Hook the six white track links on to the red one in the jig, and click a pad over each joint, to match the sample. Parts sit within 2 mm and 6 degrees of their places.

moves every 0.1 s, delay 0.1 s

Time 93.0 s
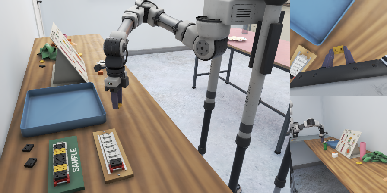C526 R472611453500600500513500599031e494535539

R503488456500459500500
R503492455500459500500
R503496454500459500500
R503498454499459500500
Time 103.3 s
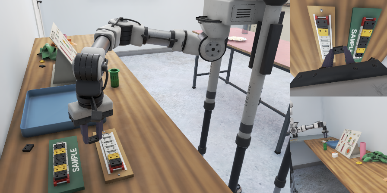C526 R466608394494599509413499451031e474546479

R528510503500515499500
R516513502500510499500
R507511501500505499500
R502508500
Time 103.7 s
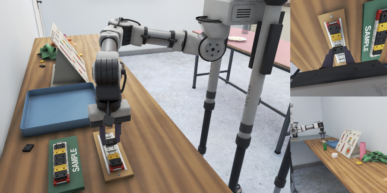C526 R474612395497599510406500466031e473547479

R500506499
hold
R500501500
hold
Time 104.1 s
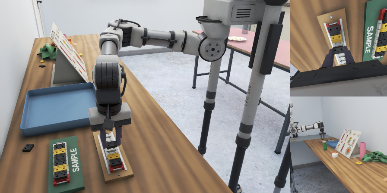C526 R474613395497599510406500466031e473548479

hold
R500504497
R501508494
R501509495
R500508498
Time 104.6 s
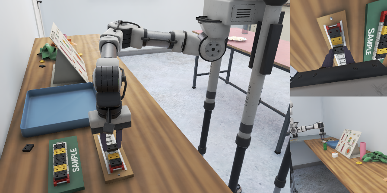C526 R474616393497599510406500466031e473550477

R500507500
R500506500
R501507500
R501508500
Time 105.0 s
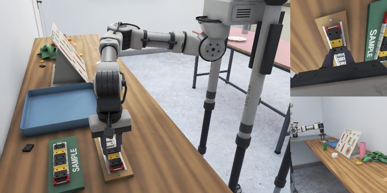C526 R474619393497599510406500466031e473551477

hold
R500505500
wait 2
R500502500
R500500500
